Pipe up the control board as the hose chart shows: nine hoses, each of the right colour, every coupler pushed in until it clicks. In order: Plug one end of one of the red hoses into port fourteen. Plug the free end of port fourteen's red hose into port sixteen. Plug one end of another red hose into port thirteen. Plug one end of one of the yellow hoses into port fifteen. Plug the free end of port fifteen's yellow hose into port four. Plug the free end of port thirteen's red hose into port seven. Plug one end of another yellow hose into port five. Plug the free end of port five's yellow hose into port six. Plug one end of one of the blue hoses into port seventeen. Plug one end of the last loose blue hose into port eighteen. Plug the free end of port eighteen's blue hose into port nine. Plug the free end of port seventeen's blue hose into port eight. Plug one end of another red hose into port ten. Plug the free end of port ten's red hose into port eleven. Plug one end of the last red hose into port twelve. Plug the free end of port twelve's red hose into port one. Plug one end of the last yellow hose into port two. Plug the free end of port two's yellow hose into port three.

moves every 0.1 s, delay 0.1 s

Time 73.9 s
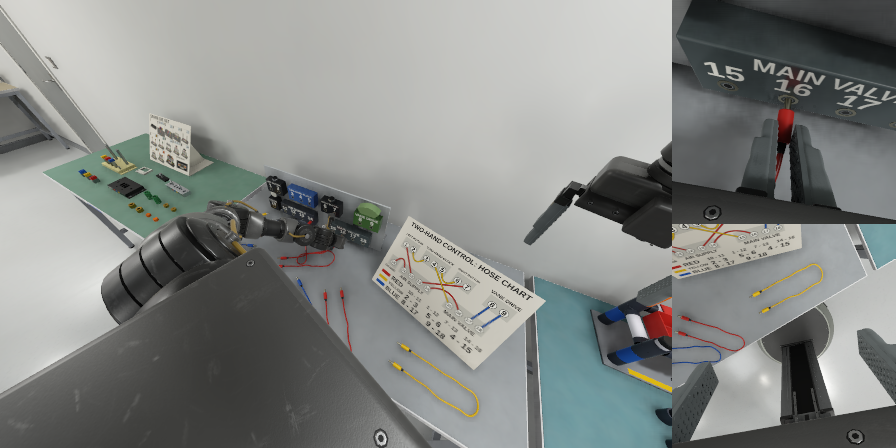C546 R581564292500600500567500425110e576472225 L505690411533574559587500452011e428605354 E548546

hold
L504500507
L506500511501500499500
L507500513502500499500
L508499514
L508499515503499498500
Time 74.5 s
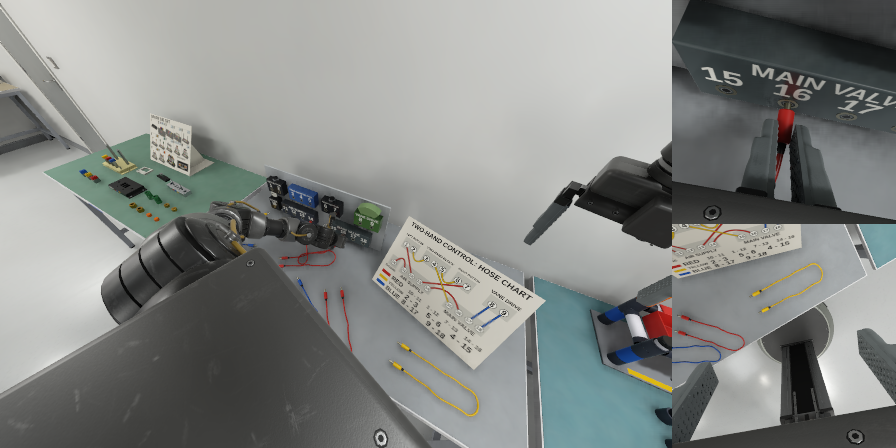C546 R581563292500600500567500425110e576472226 L506691413533574559587501451011e430606355 E548546

hold
L504498508502500498500
R503501503 L501498501500500499500
L501498500
R501500500 L501498500
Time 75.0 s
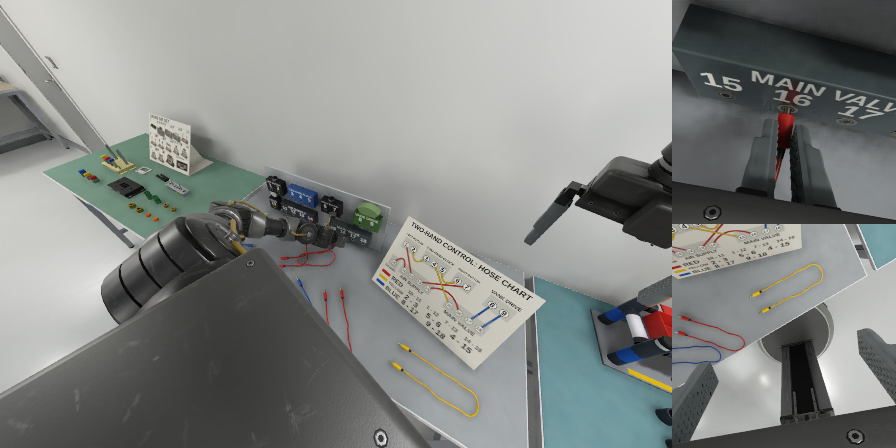C546 R581564292500600500567500425110e576472225 L505690412532574559588500452011e429606354 E548546

hold
hold
hold
L505500507504500497500
L508501512507500496500
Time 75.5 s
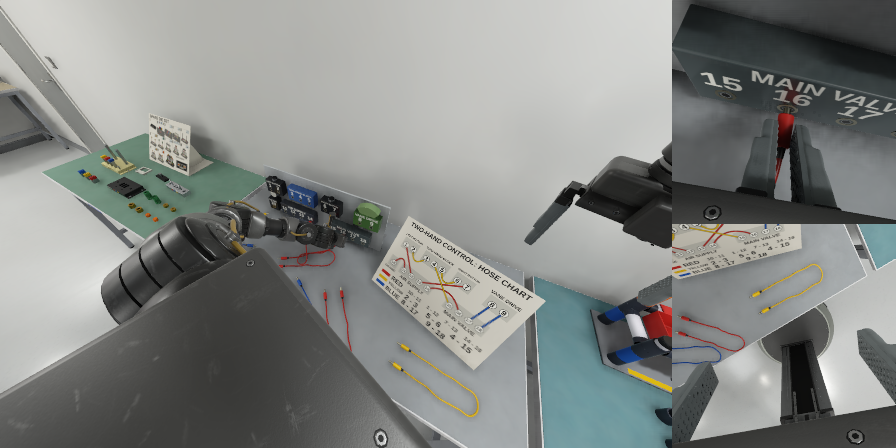C546 R581564292500600500567500425110e576472225 L505690413533573559588500452011e429606354 E548546

L508500514
L508500514
L508499514500500500500
R503502505 L508499513498500501500e508496507
L507498512497500501500
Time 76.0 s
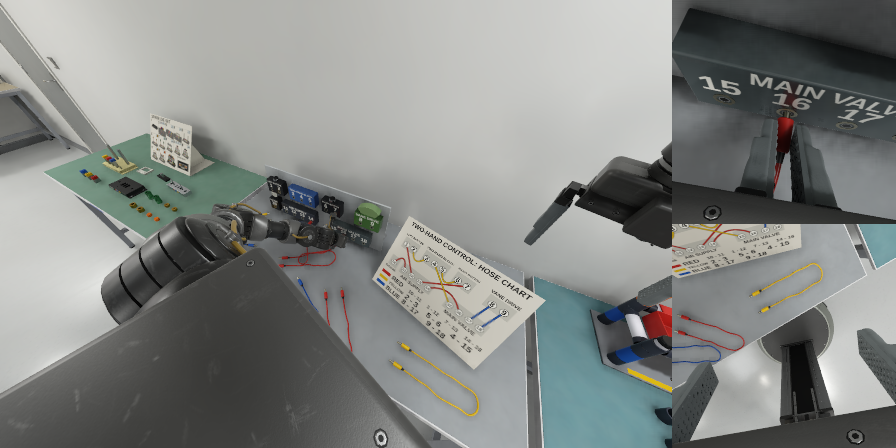C546 R581564292500600500567500425110e576472226 L507691415533572561587501451012e431608354 E548546

L507497510497499500500
L506496510499499500500
L505497508
L502497503502500498500
L499498497504500496500
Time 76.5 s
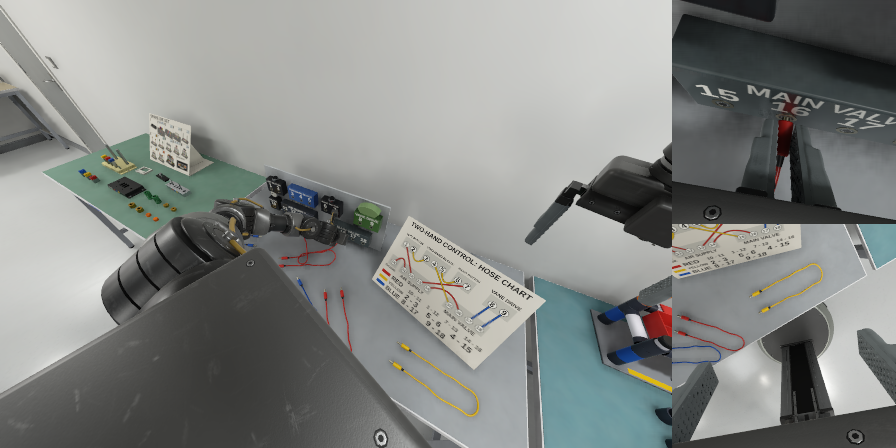C546 R581563292500600500567500425110e576472225 L507690415531576557588501452011e432605356 E548546

L499498496
hold
hold
R500500499 L504497506497500502500
L507496512494500504500
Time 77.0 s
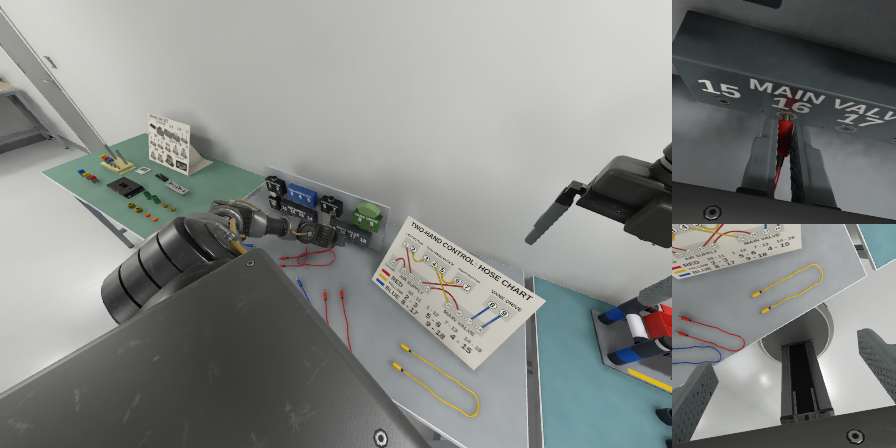C546 R581563292500600500567500425110e576472225 L506690414533574559588500452011e430605354 E548546

L508496513496500502500
R502501502 L508498513502500498500
L507499512506499496500
L506500511508499495500
L504500507508500495500
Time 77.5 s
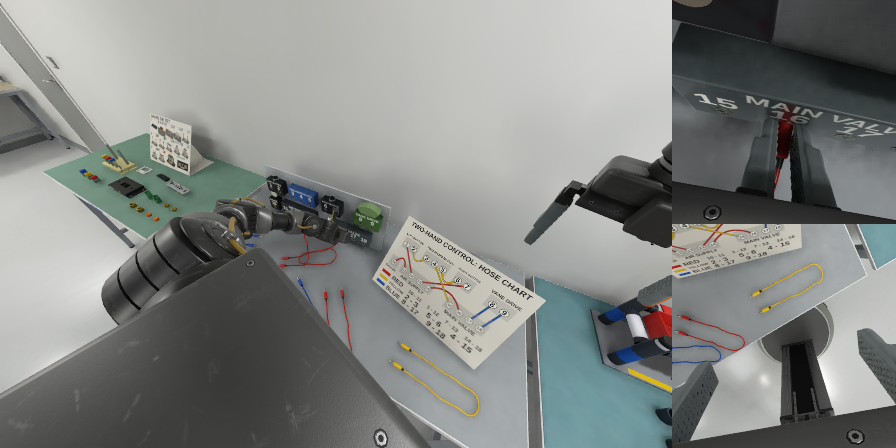C546 R581563292500600500567500425110e576472226 L508690416531576557587500452012e434605357 E548546

L504500507508500495500
L504501507508499495500
L504502507507499495500
L504503507506500496500
L504503506
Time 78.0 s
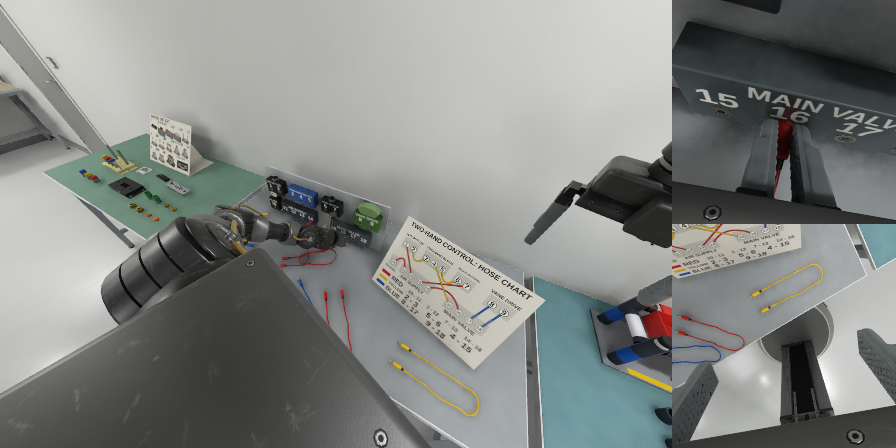C546 R581563292500600500567500425110e576472226 L508690417536567565588500452011e432608354 E548546

L502501501497500502500
L499499496491500505500
L498499494492500504500
hold
hold
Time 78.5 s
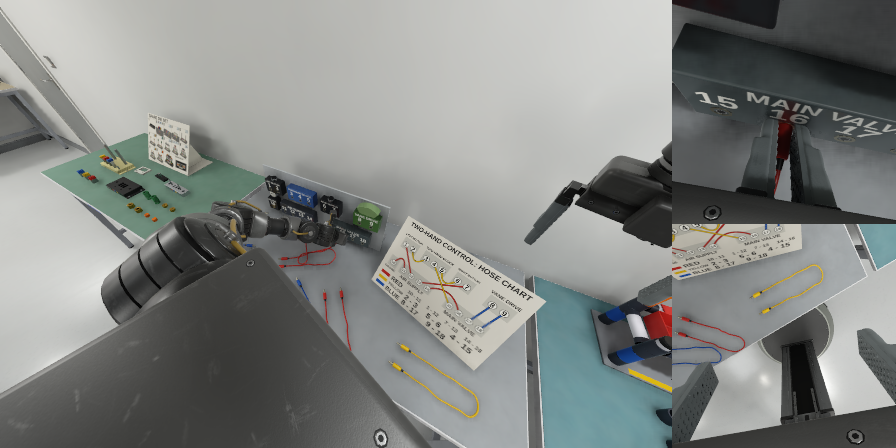C546 R581564292500600500567500425110e575472224 L506690415533573561588500452011e430606353 E548546

L498500495
R499499498
L498500495499501501510
L498500495499501501508
hold
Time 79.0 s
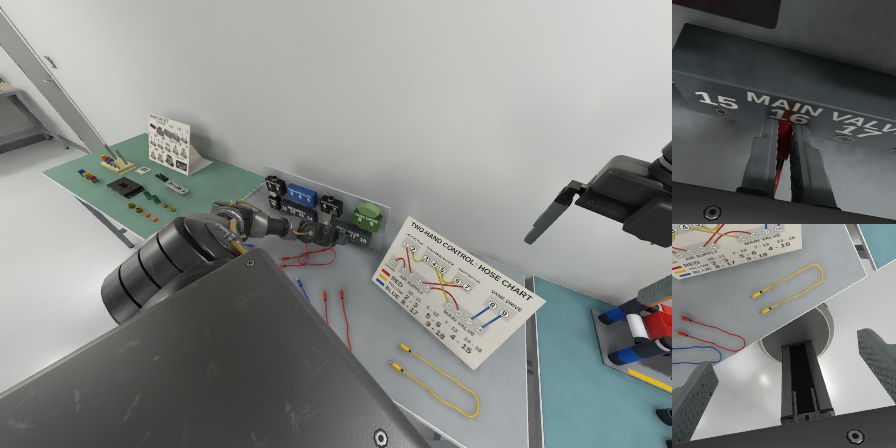C546 R581564292500600500567500425110e575472224 L507690415533573560588500452011e430606354 E548546

hold
L499495497
L498488495
L495479493e486482506
L491471491499501500500
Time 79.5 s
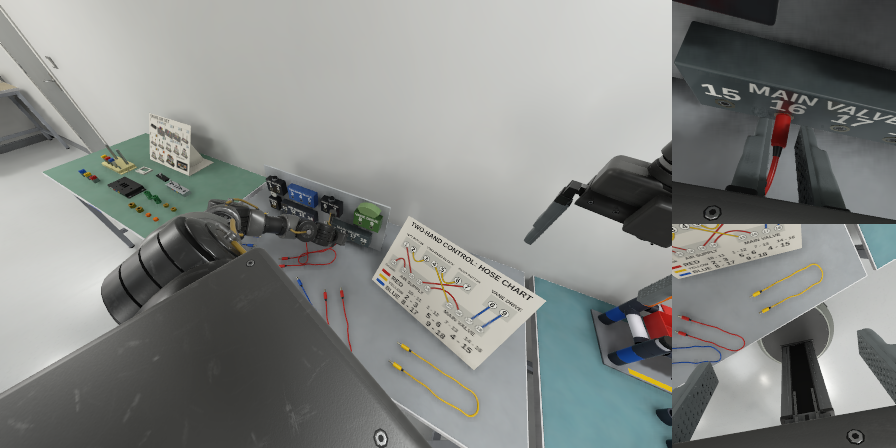C546 R581564292500600500567500425110e575472225 L506687413533573560587500451019e428605354 E548546

L486465487498504501500
L481461484496508502500
L477458484494511504500
L473458483493514505500
L469459483492515506500
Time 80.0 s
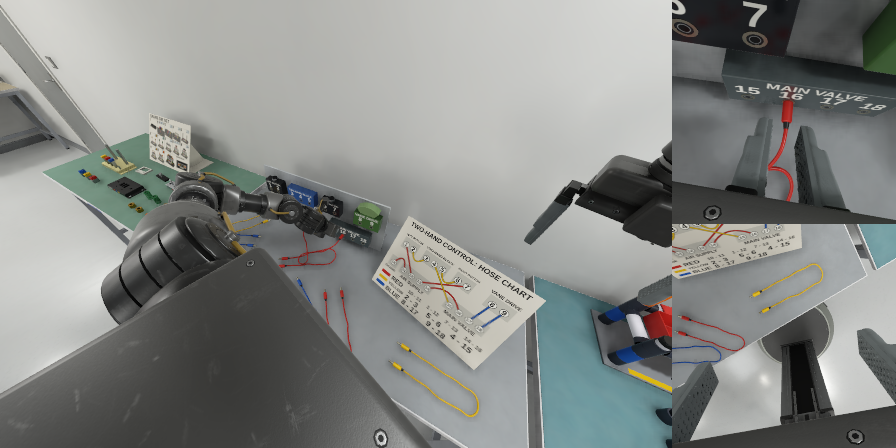C546 R581563292500600500567500425110e576472225 L497667406537578551581500441019e416587358 E548546

L466461482492516507500
L466462483493517507500
L467463483493517507500
L468463484493517508500
L468463484493517508500
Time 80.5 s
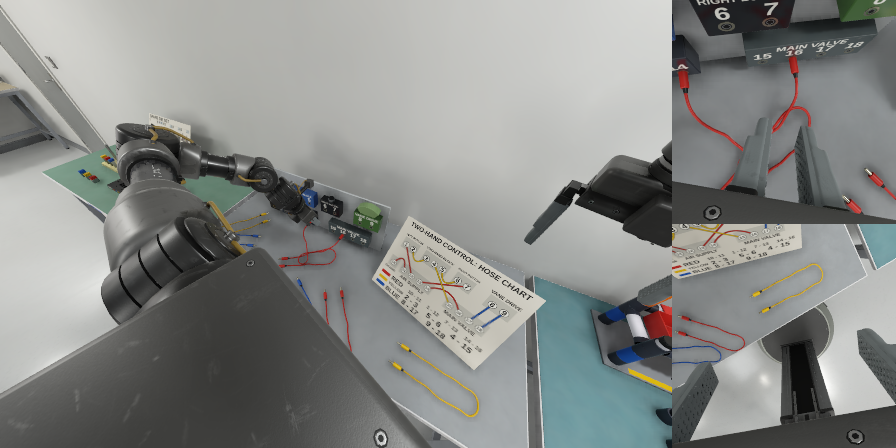C546 R581563292500600500567500425110e576472225 L480648397538587530561501421019e403559357 E548546

L467463483494517508500
L466463483495517509500
L468465483495516509500
L471467485496516509500
L476472488497514508500
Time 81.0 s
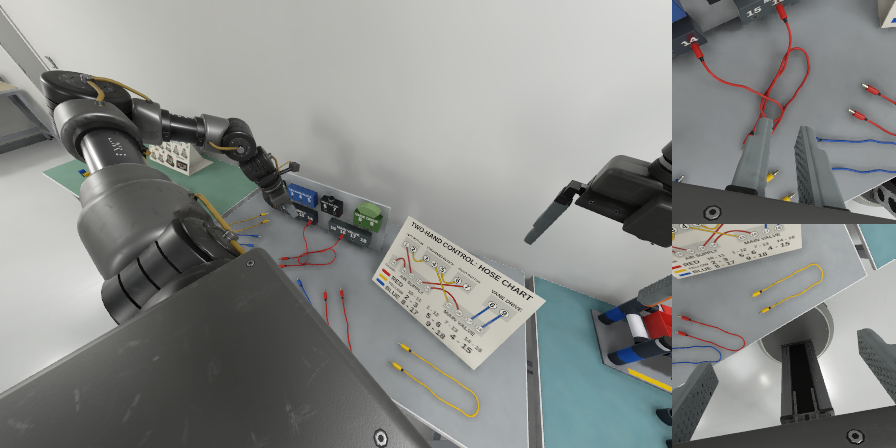C546 R581563292500600500567500425110e576472225 L463629389530594512536500407019e397536350 E548546

L481477491497510506500e495483490
L487484494498506504500e497489493
hold
L498498499
hold
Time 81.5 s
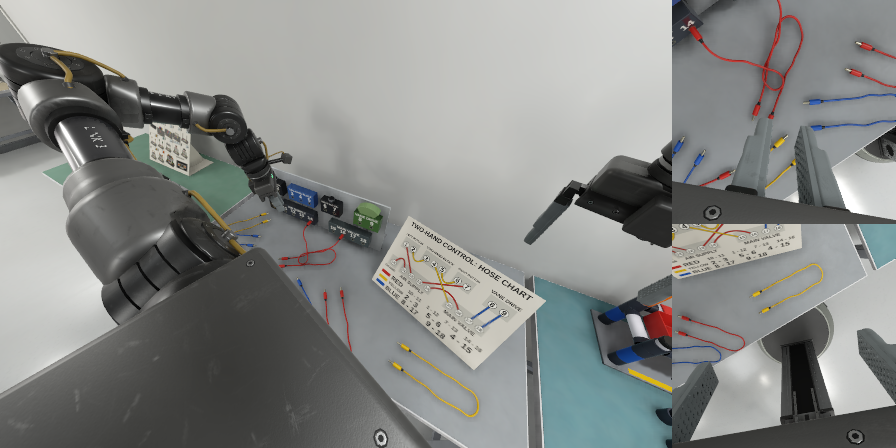C546 R581564292500600500567500425110e576472225 L456621385524597506523500403019e396527345 E548546

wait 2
B500500503
B500500508
L500500500 B500500514
B500500520
L499500500 B500500526
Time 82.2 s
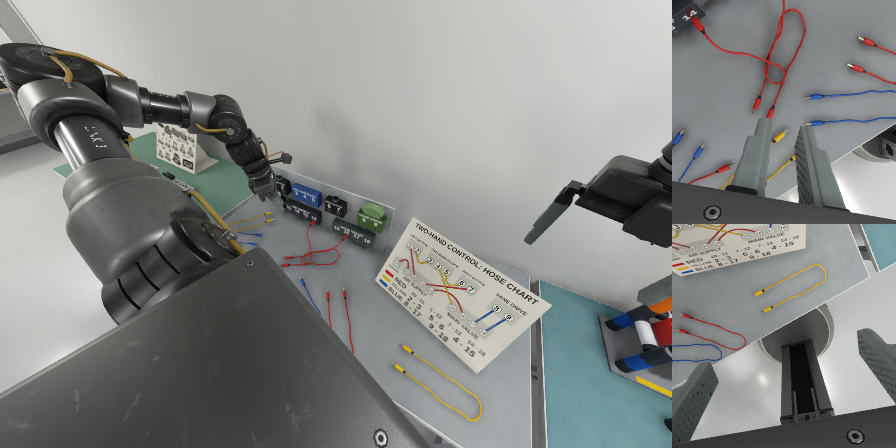C546 R581564292500600500567500425110e575472225 L456621385524597506523500403019e396527346 E548546

B500500531
B500500536
L499500499 B500500541
B500500546
R499500500 B500500550
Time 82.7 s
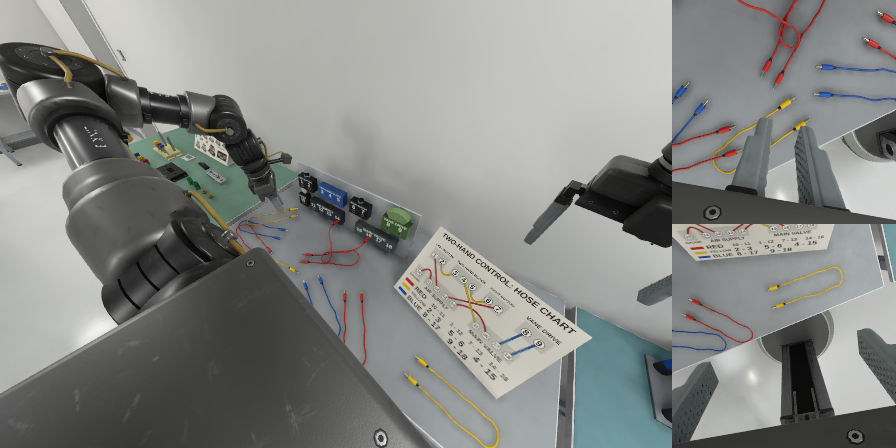C546 R581564292500600500567500425110e575472224 L456621385524597506524500403019e398527347 E548546

B500500556
L499499500 B500500560
B500500564
B500500566
B500500571
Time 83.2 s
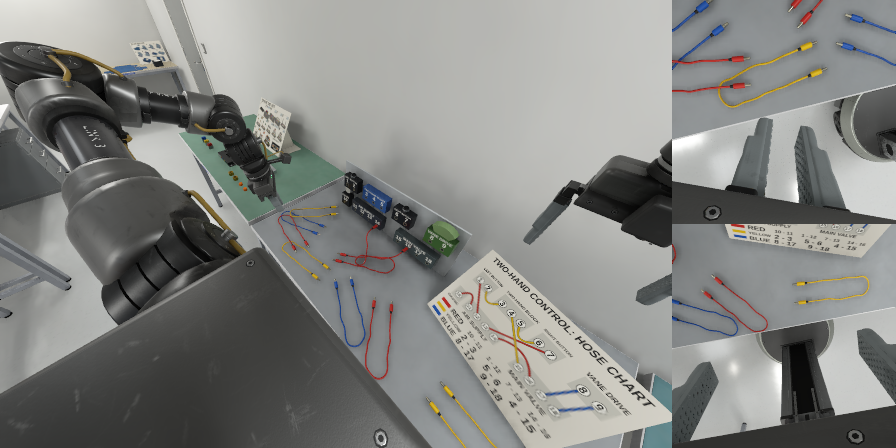C546 R581564292500600500567500425110e575472223 L456621385524597506523500403019e399527347 E548546

B500500574
B500500577
R499500500 L499500499 B500500578
B500500580
B500500583
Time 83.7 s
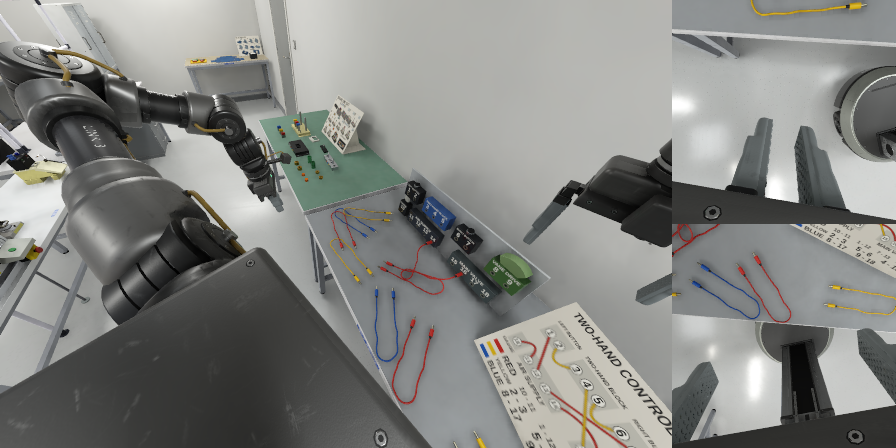C546 R581564292500600500567500425110e575472222 L456621385524597506523500403019e400527348 E548546

R500499499 B500500583
B500500585
B500500586
B500500585
B500500585
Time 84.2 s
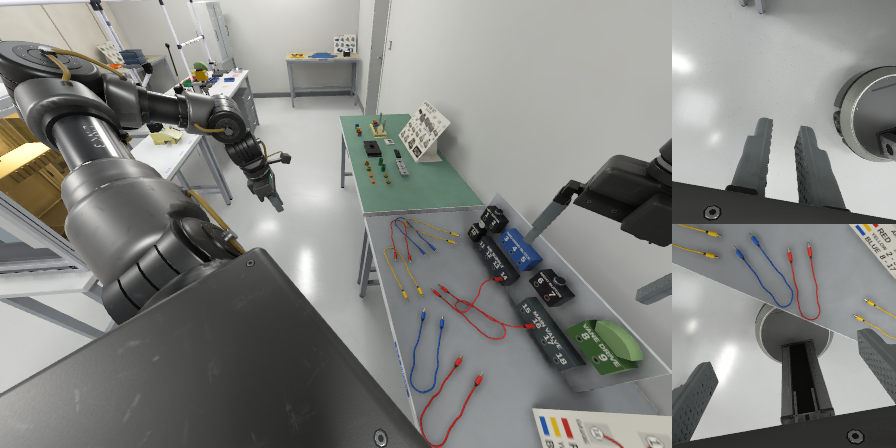C546 R581564292500600500567500425110e575472222 L456621385524597506523500403019e400527348 E548546

B500500584
B500500584
R500500499 B500500581
B500500580
B500500578
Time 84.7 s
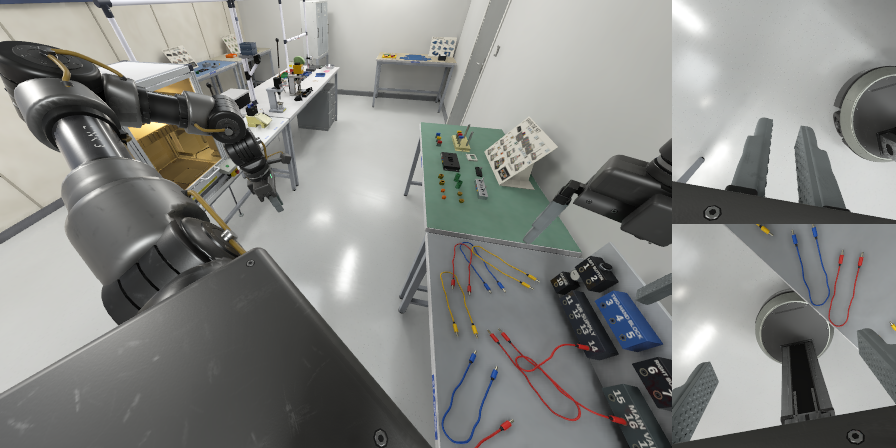C546 R581564292500600500567500425110e575472223 L456621385524597506523500403019e399527348 E548546

B500500575
B500500573
B500500570
B500500565
L501500500 B500500561
